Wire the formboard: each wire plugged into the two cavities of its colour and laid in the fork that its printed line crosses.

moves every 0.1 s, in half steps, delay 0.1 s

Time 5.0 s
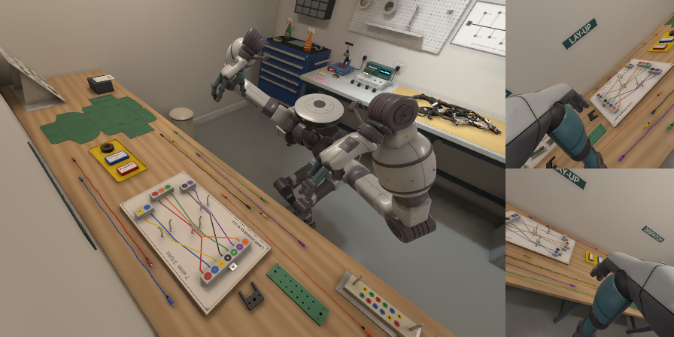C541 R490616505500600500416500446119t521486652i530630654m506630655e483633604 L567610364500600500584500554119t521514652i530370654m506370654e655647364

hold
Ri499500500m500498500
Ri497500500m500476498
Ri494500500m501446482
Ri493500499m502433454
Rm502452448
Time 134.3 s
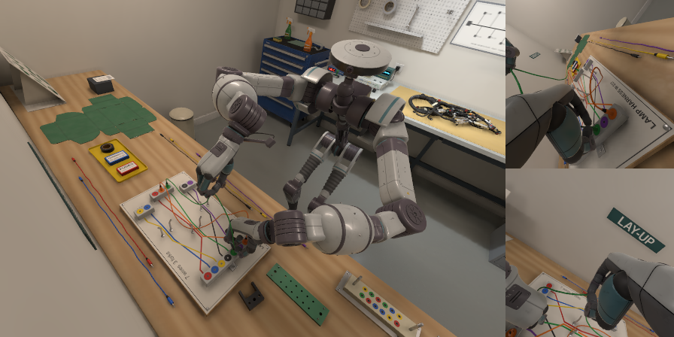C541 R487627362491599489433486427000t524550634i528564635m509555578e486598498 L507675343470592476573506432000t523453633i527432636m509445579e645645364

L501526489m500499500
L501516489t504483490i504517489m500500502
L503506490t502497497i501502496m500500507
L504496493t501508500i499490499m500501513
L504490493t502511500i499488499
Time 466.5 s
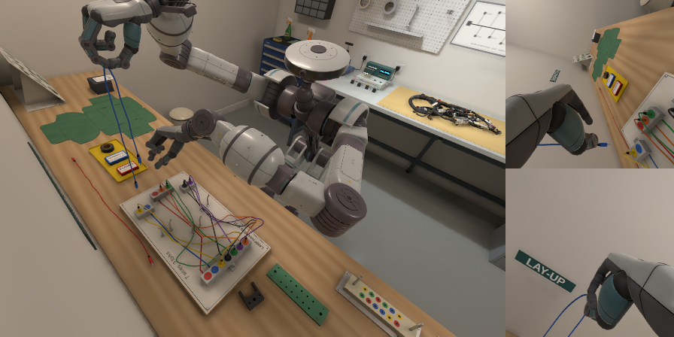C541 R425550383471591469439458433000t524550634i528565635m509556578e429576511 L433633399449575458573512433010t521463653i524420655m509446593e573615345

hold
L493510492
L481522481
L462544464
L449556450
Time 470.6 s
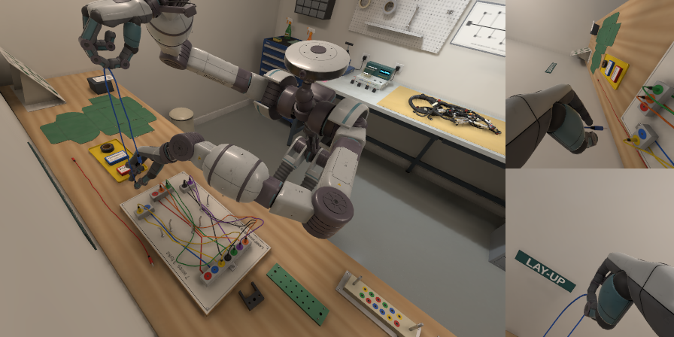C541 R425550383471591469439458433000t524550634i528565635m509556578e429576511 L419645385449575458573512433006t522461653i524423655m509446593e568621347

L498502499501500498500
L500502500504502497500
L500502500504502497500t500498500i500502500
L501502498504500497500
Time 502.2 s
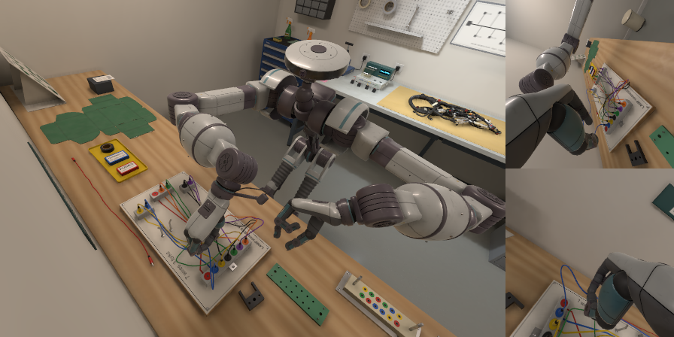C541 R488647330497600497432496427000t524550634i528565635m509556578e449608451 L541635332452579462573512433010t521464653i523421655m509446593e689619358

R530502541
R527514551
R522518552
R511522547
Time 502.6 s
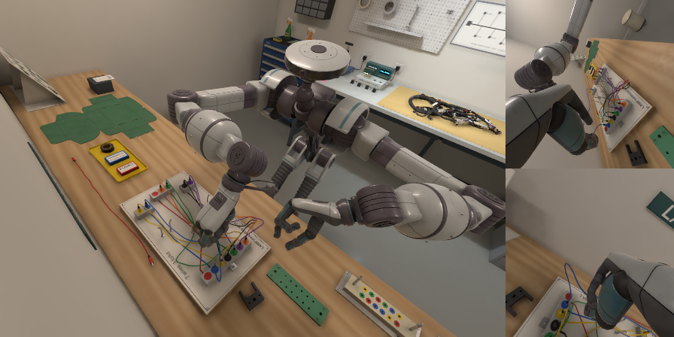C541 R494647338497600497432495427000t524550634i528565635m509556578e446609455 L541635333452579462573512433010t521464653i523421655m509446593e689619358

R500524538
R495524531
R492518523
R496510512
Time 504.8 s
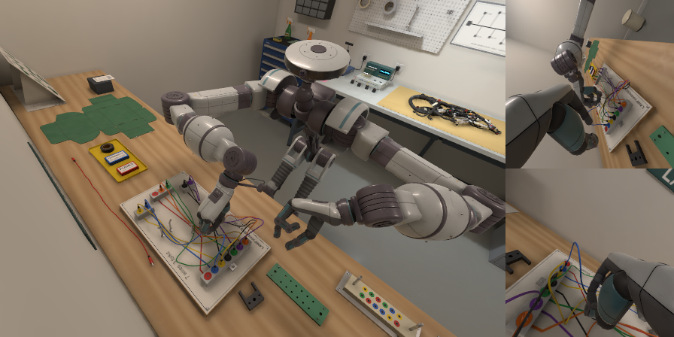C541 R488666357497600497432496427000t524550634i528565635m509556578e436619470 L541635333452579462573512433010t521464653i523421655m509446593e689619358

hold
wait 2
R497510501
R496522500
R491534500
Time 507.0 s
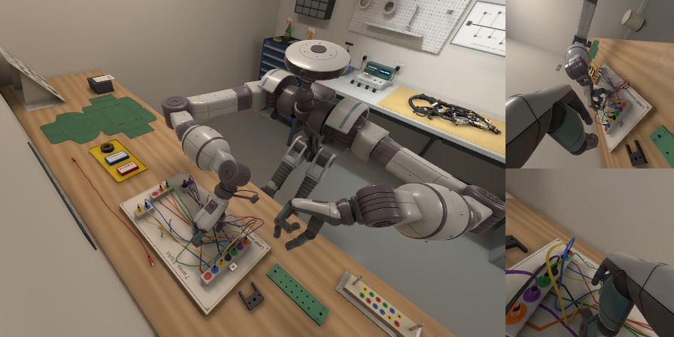C541 R485680357497600497432496427035t522520640i523596641m509554592e435626472 L541635333452579462573512433010t521464653i523421655m509446593e689619358

Rt501500500
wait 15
R497486501
R496472503
R495456504
R495446504 L500500500
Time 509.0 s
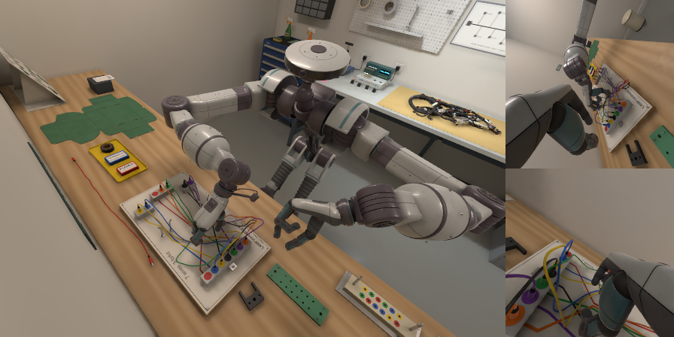C541 R484676357497600497432496427035t523520640i523596641m509554592e435624472 L541635333452579462573512433010t521464653i523421655m509446593e689619358

R491426504e494470508
R483412507 Le498496499
R466402518
R444402529t501502497i501498497
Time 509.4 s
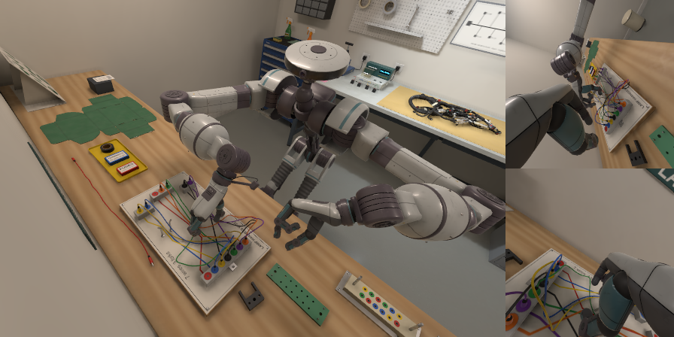C541 R482661359497600497432496427035t523520640i523596641m509554592e433615475 L541635332452579462573512433010t521464653i523421655m509446593e689618358

R418432547t501505494i501495494
R396468558t501508494i502492494
R386498566t501510496i502491497
R386506564t500509498i501490499
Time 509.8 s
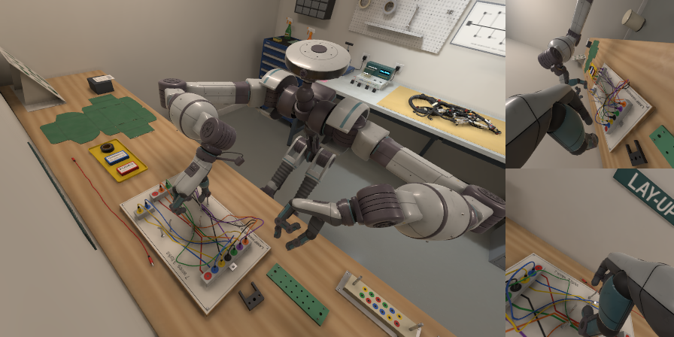C541 R464648369497600497432496427025t524526634i525589635m509554592e426612493 L541635333452579462573512433010t521464653i523421655m509446593e689618359

R403508555i501490500
R422506544i500495500
R446504530t500505500i500495500
R466502518t500499500i500498499
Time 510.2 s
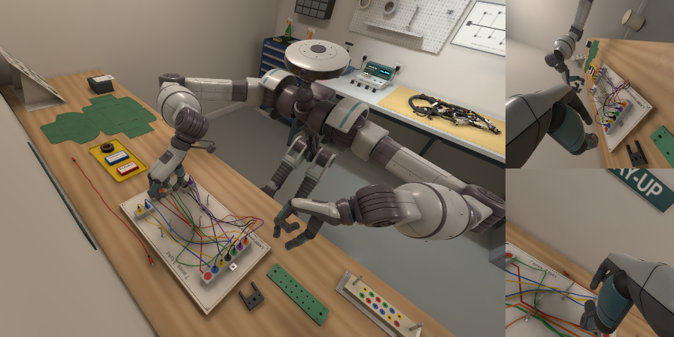C541 R445650380497600497432496427012t524534633i526580635m509554592e422614509 L541635333452579462573512433010t521464653i523421655m509446593e689618359

R485500508t501504498i502491497m500500498
Rt500499500i500499500m500500501
Rt500503501m500500501
Rt500503501
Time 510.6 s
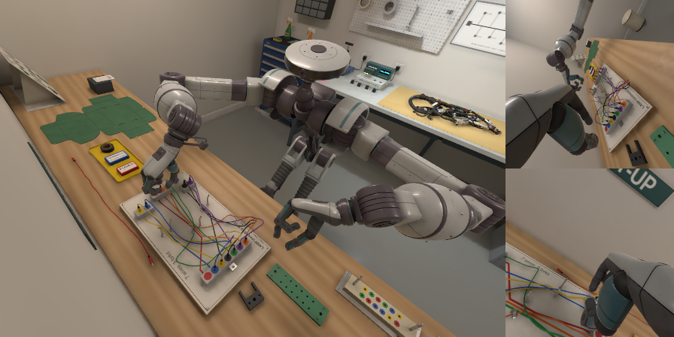C541 R442650381497600497432496427007t524537632i527575634m509554592e422615511 L541635333452579462573512433010t521464653i523421655m509446593e689618358

Rt501505498i501495498m500500499
Rt501512495i502488495m500499496
Rt500501500i500500501m499500500
Ri499506502m500500502
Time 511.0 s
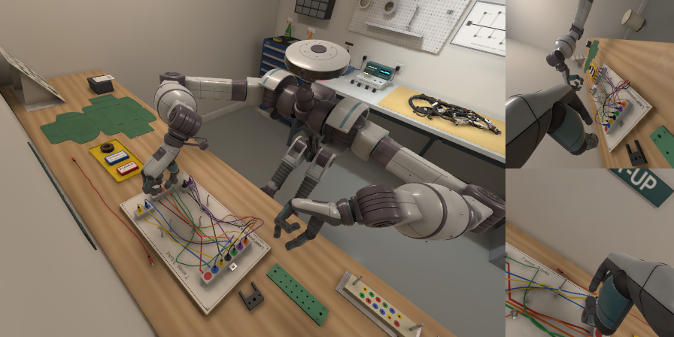C541 R442650381497600497432496427000t525545630i528569632m509554591e422614511 L541635333452579462573512433010t521464653i523421655m509446593e689618358

R499500502t500496503i499506503 L497500501
R496496512t500499501 L484500505
R490490527 L464502512501502498500
R478478550 L432502525502502496500
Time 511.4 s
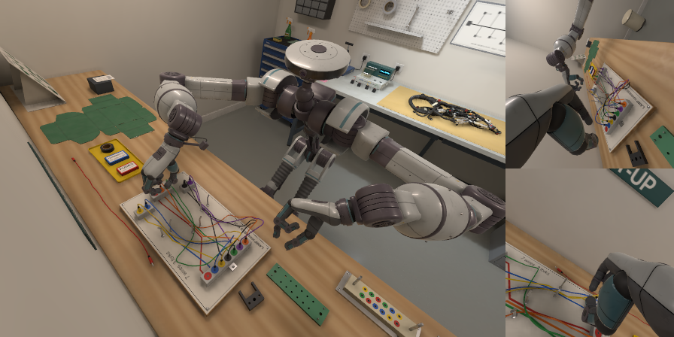C541 R442649383497600497432496427003t524541633i527575635m509554593e422614513 L539635333452579462573512433010t521464653i523421655m509446593e686619356

R468470573501500498500 L402504534502500496500e413508447
R462462593 L381504541501500494500e390504439
R459458603 L372502545501500494500e375502440
R459452607 L370502549501500494500e364504445
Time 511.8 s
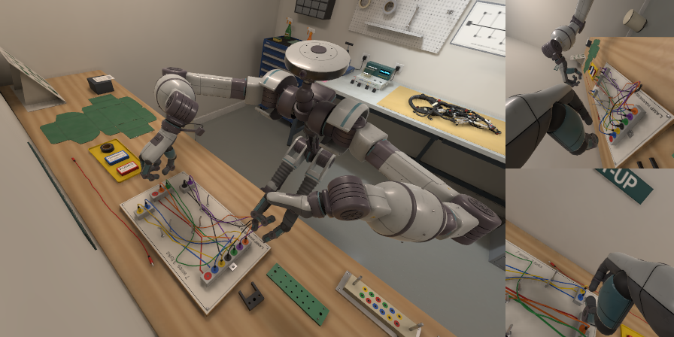C541 R435643398497600497432496427002t524541633i527575635m509554593e421612531 L518636340455582464573511433010t521464653i523421655m509446593e664620345

R459454607 L371504547500500496500e365500455
R461456604 L370504544500500496500e363498463
R461458599 L370502544502500496500e360494473
R468466585 L369506546502500496500e356494482
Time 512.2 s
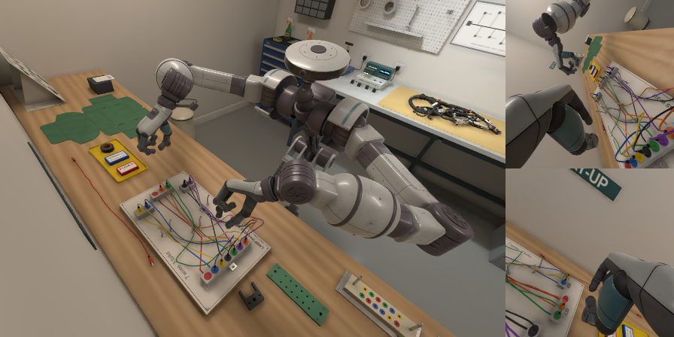C541 R427633420497600497432496427002t524541633i527575635m509554593e424610554 L491637350458584465573509433010t521464653i523421655m509446593e635620337

R473470567 L369504546500500496500e355490491
R482482547 L369506546500500496500e358490499
R488486527 L368504543502500496500e362488508
R496496512 L368504543502500496500e364488516
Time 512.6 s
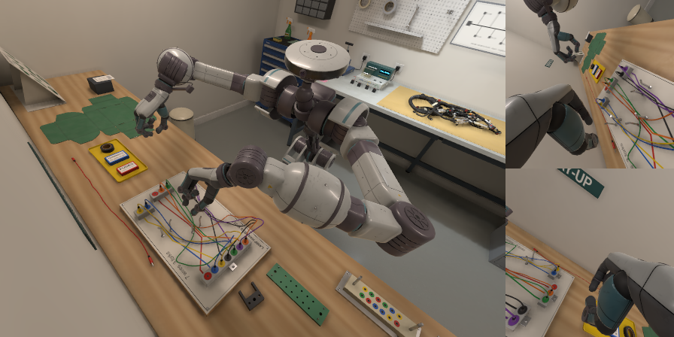C541 R422628433497600497432496427002t524541633i527575635m509554593e427610564 L464638359462586466574506433010t521464653i523421655m509446593e605618336

R498498504 L368504543500500496500e364488525
L370506544500500496500e362490533
L370504544502500496500e369488541
L370504544502500496500e369488550
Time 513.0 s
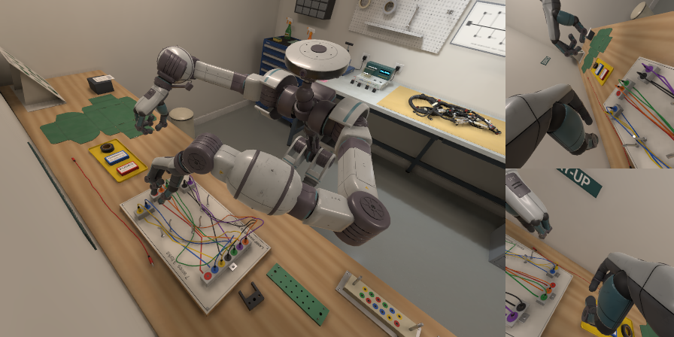C541 R422628434498600497432496427002t524541633i527575635m509554593e427610564 L438639369465588468574504433010t521464653i523421655m509446593e577615343

L368502543501500498500e370490560
L370514544500500496500e370494569
L373522543e376496575
L387554537499500497500e398520572
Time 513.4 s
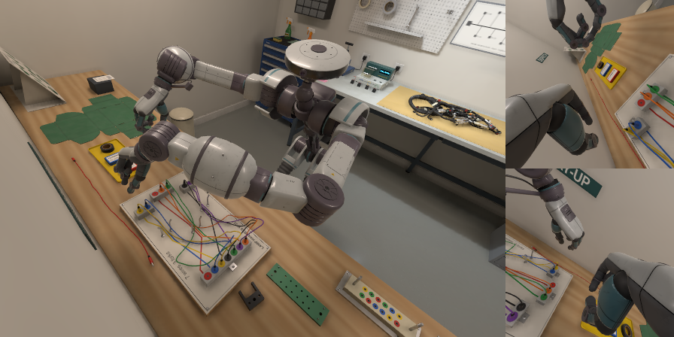C541 R422628434497600497432496427002t524541633i527575635m509554593e427610564 L411641378469590470574503432010t521464653i523421655m509446593e550613358

L408582528500500500500e417534562
L441612516500500500500e453556541
L469626506e481566519
L489618499e497560505
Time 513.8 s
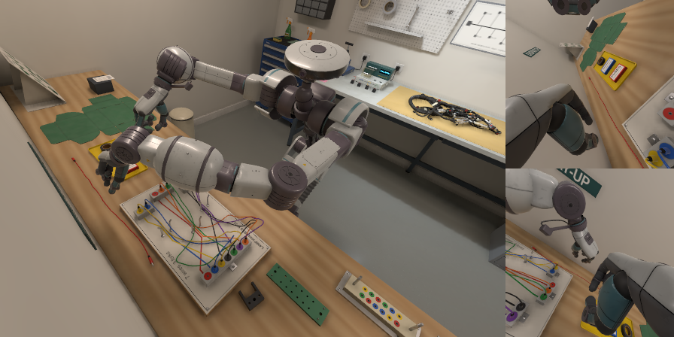C541 R422628434498600497432496427002t524541633i527575635m509554593e427610565 L394659384471591470574501432010t521464653i523421655m509446593e538623368

L498600495
L501566498
L503544499
L500518500
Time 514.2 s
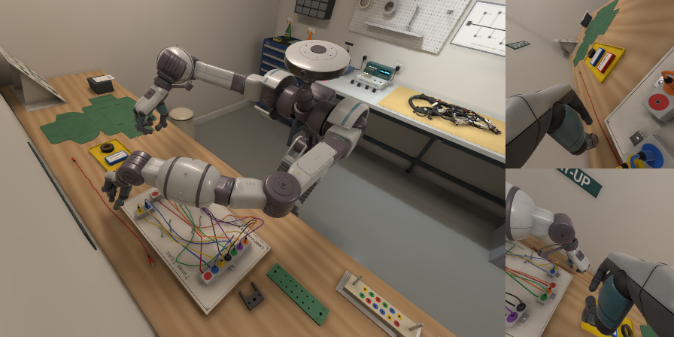C541 R422627434498600497432496427002t524541633i527575635m509554593e427610565 L394678384470590470574502432010t521464653i523421655m509446593e538631368

L501508498
hold
hold
hold
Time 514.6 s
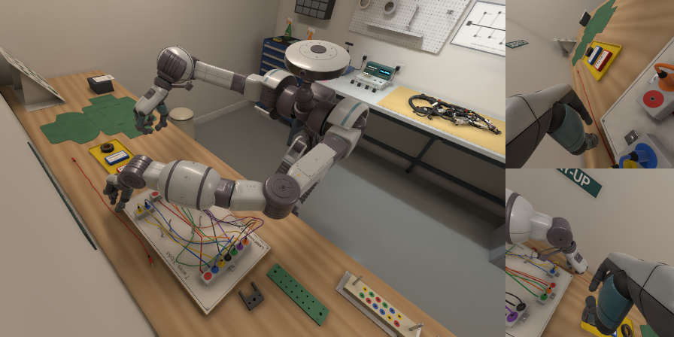C541 R422627434498600497432496427002t524541633i527575635m509554593e427610565 L394679384470590470574502432010t521464653i523421655m509446593e538632368

L500502500
L500512500
L500524500
L500534500
L500536500
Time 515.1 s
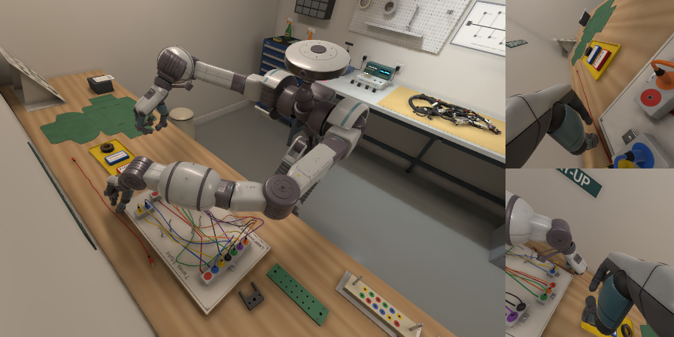C541 R422627434498600497432496427002t524541633i527575635m509554593e427610565 L394682384470590470574502432010t521464653i523421655m509446593e538634368

L502532501
L502522501
L500514500
L500512500
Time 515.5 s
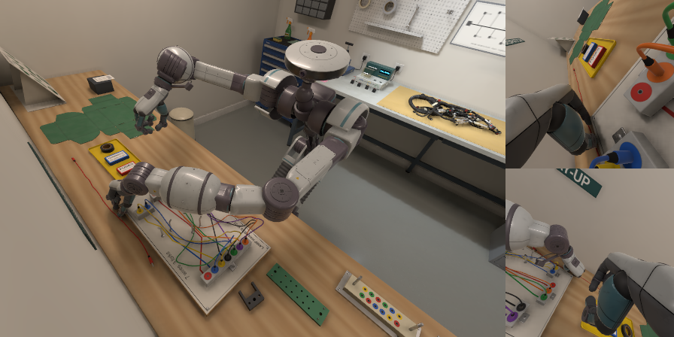C541 R422627434497600497432496427002t524541633i527575635m509554593e427610565 L394687384470590469574502432010t520463653i523421655m509446593e539637368

L500508500
hold
Lt502500500
hold
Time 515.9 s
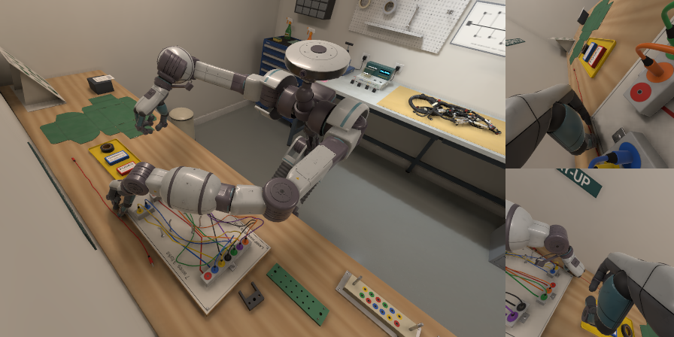C541 R422627434497600497432496427002t524541633i527575635m509554593e427610565 L394687384469590469574502432010t520463653i523421655m509446593e539637368

hold
L497506496
L493506492
L486504484t502500500
L480504478
L478504477
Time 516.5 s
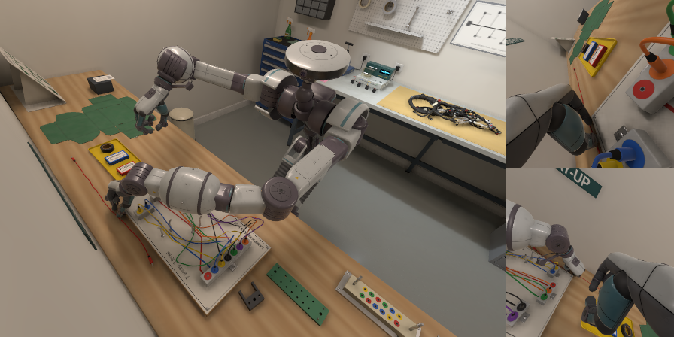C541 R422627434497600497432496427002t524541633i527575635m509554593e427610565 L392687382470590470574502432009t522463653i523421655m509446593e537637370

L481504481
L487504486
L495504493t501501501
hold
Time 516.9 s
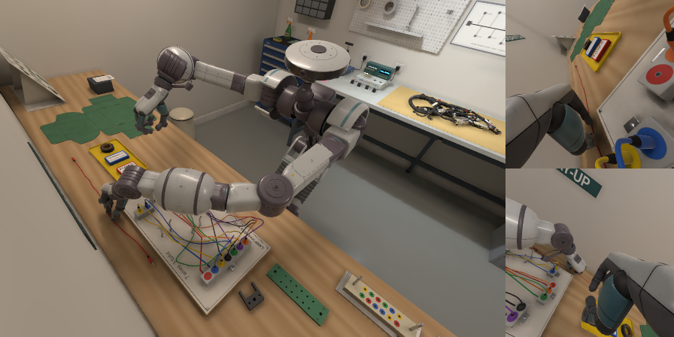C541 R422627434497600497432496427002t524541633i527575635m509554593e427610565 L389687379470591470574501432009t522463653i523421655m509446593e534637373

Lt500501501
hold
Lt500502500
hold
Lt499503500
hold
L500504500
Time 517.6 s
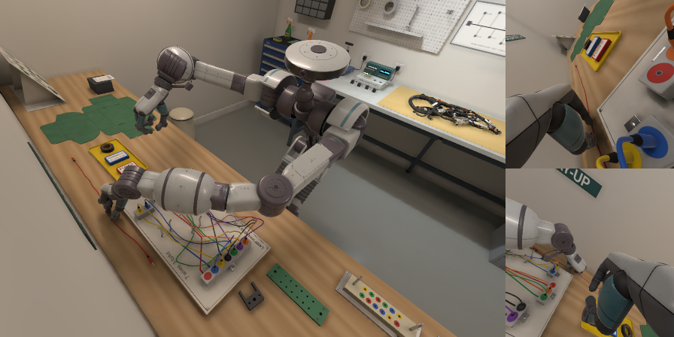C541 R422627434498600497432496427002t524541633i527575635m509554593e427610565 L389687379470590470574502432009t522463653i523421655m509446593e534637373

L502502501
L504496502
L505488503
L503478504
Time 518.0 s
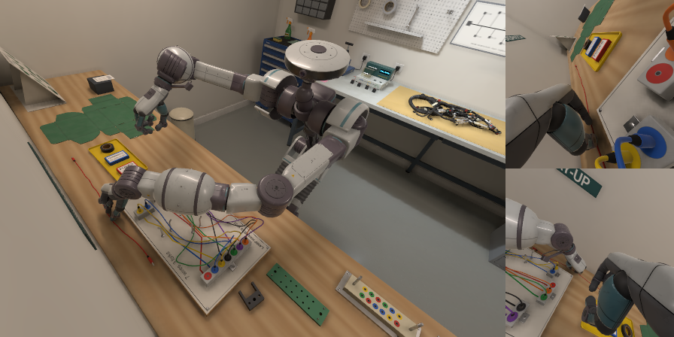C541 R422627434498600497432496427002t524541633i527575635m509554593e427610565 L390686379470590470574502432011t521464653i523421655m509446593e535636372

L501468503t500499500
L501446503
L500416500e498452495
L502388501e497436494
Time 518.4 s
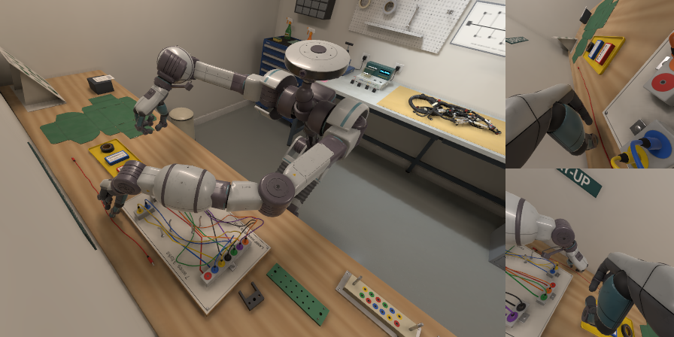C541 R422627434498600497432496427002t524541633i527575635m509554593e427610565 L390678380470590470574502432010t521464653i523421655m509446593e535631371

L504372500e496430495
L520374497e512436486
L545382488499500502500e535440464
L578408478
